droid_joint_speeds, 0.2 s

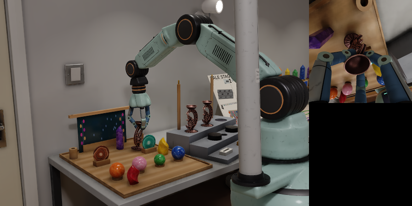R joints -4 48 68 -2 61 149, 617 36 106, -4 -3 -100, -81 -59 5, 7, tips 0 -19 144, 4 4 145, -9 6 143. Torso joints 319. Base. Camera -535 857 469, 78 -60 -18, -62 -79 -2

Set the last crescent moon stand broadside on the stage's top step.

[0.00, 0.00, 0.00, 0.00, 0.00, 0.00, 1.00, 0.000, 0.000, 0.000, 0.000, 0.000, 0.000, 0.000, 0.000, 0.000, 0.000, 0.000, 0.000, 0.00]
